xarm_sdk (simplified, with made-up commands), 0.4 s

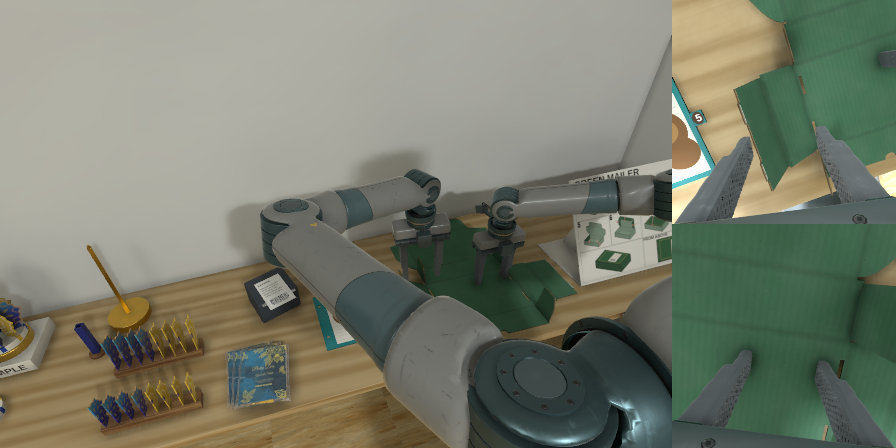R 660 -144 795, 0 0 -100, 0 -100 0, 70. L 624 92 919, -1 -6 -100, -17 -98 6, 70. Base. Camera -53 408 1645, 79 -12 -60, -22 -97 -8
right.set_servo_cartesian([660.5, -143.6, 795.1, 179.9, 0.1, 0.1])
right.set_gripper_position(467)
left.set_servo_cartesian([624.1, 91.9, 918.7, 176.5, -0.2, -9.6])
left.set_gripper_position(463)
base.move(0.0, 0.0, 0.0)

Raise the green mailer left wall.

right.set_servo_cartesian([660.1, -145.5, 808.8, 179.8, 0.0, 0.0])
left.set_servo_cartesian([623.9, 113.3, 915.6, 168.3, -0.4, -5.3])
left.set_gripper_position(364)
base.move(-0.1, 0.0, 0.0)
